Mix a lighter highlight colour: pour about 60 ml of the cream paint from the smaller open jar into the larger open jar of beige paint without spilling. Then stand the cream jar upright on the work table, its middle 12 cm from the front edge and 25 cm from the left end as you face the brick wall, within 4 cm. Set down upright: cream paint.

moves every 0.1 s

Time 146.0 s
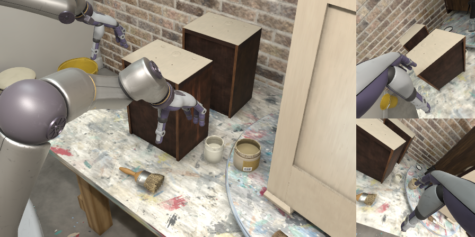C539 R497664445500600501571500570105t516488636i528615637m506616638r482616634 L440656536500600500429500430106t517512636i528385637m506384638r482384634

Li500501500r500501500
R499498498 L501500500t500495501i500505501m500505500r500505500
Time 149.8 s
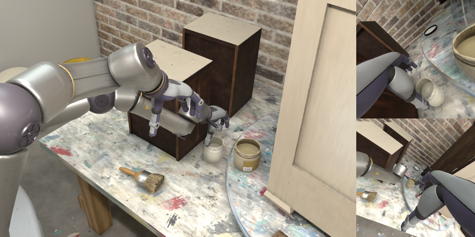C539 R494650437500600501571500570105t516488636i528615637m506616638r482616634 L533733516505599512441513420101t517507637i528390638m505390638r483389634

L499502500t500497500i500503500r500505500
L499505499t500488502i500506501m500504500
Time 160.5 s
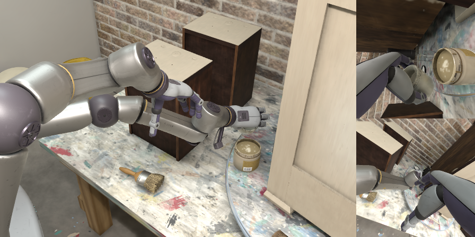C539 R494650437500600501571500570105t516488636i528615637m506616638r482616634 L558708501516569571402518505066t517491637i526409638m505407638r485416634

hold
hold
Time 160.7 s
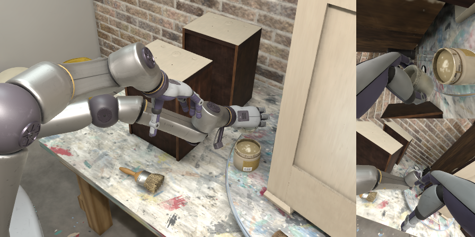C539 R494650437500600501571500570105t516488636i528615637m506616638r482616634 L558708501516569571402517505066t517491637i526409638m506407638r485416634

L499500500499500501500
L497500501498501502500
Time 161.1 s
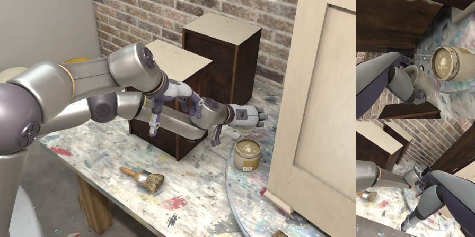C539 R494651437500600501571500570105t516488636i528615637m505616638r482616634 L555709502514573567401513506066t517491637i526409638m505407638r485416634

L477500505490504509500
L470498503487505510500
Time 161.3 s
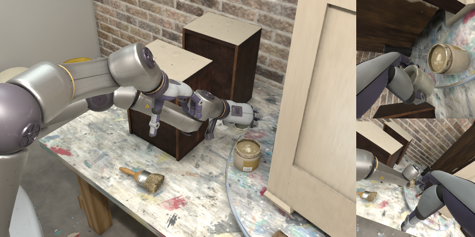C539 R494651437500600501571500570105t516488636i528615637m506616638r482616634 L549709503511579561401507509066t517491637i526409638m506407638r485416634

L464496501486505510500
L460495498486506510500
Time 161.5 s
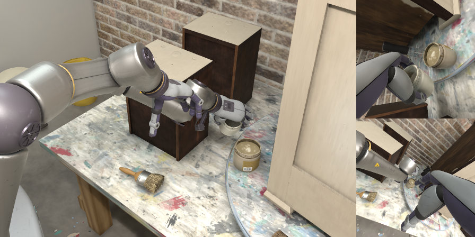C539 R494651437500600501571500570105t516488636i528615637m505616638r482616634 L542709502508585552401501513066t517491637i526409638m506407638r485416634

L457493495486506508500
L454491492486505506500
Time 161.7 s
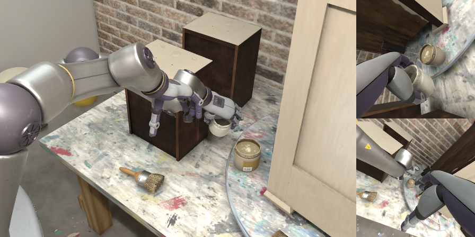C539 R494650437500600501571500570105t516488636i528615637m506616638r482616634 L532707501505590543402498517066t517491637i526409638m505407638r485416634

L451490491486504505500
L448490489487504503500
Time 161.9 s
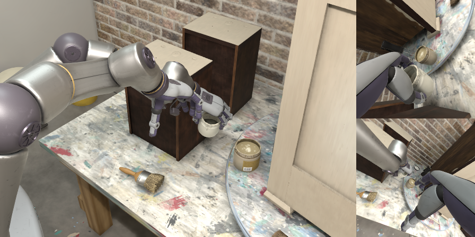C539 R494651437500600501571500570105t516488636i528615637m506616638r482616634 L522705498504594534402497521066t517491637i526409638m505407638r485416634

L446489487487503502500
L444489486488502501500
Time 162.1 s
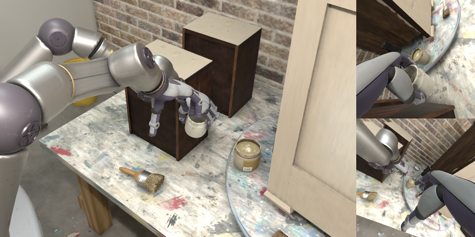C539 R494651437500600501571500570105t516488636i528615637m505616638r482616634 L511702495504597526403498523066t517491637i526409638m506407638r485416634

L444490486489501500500
L443492488490500500500
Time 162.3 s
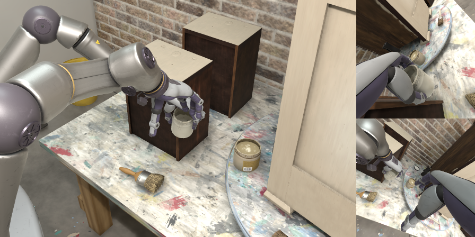C539 R494651437500600501571500570105t516488636i528615637m505616638r482616634 L499700493505598518403501524066t517491637i526409638m505407638r485416634

L446497492492499500500
L447503497494497499500
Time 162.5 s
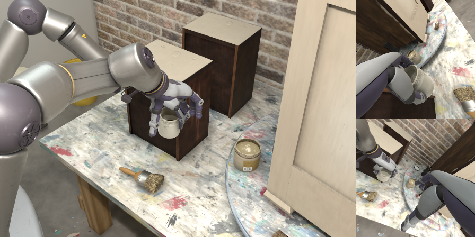C539 R494651437500600501571500570105t516488636i528615637m506616638r482616634 L488699492506599513403503523066t517491637i526409638m506407638r485416634

L452509504495495499500
L456514511497494499500
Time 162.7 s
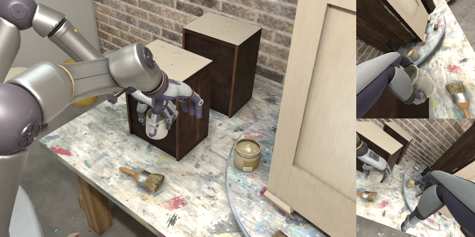C539 R494650437500600501571500570105t516488636i528615637m505616638r482616634 L478701493507599510402505519066t517491637i526409638m506407638r485416634

L462520519499494500500
L466523525499494501500
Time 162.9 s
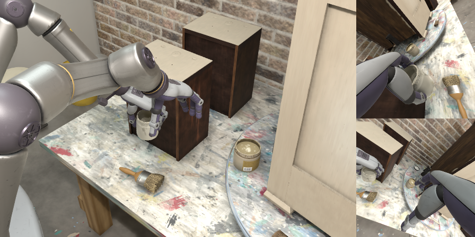C539 R494651437500600501571500570105t516488636i528615637m505616638r482616634 L470706497507599510401506514066t517491637i526409638m505407638r485416634

L467526530499493500500
L467528531500493500500
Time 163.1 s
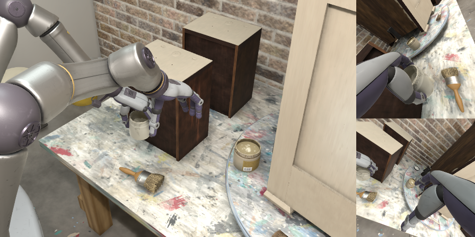C539 R494650437500600501571500570105t516488636i528615637m506616638r482616634 L463712504507599510401506509066t517491637i526409638m505407638r485416634

L467528529500493500500
L467527527500493500500
